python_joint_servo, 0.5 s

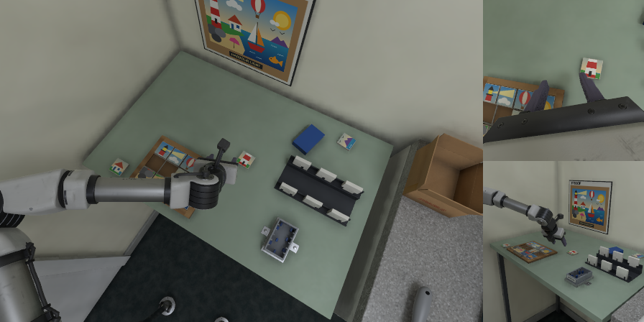R joints -53 105 102 124 126 69 -92, 777 -26 914, 62 10 -77, 15 -99 -1, 60. Torso joints 629. Base. Camera 553 -167 1561, 34 12 -93, 31 -95 -1
arm.servo_j([-0.922, 1.825, 1.778, 2.159, 2.192, 1.199, -1.598])
arm.gripper.move(0.060)
torso.move(0.629)
base.move(0.000, 0.000, 0.000)

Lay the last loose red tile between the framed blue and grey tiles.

arm.servo_j([-0.857, 1.787, 1.822, 2.020, 2.164, 0.892, -1.222])
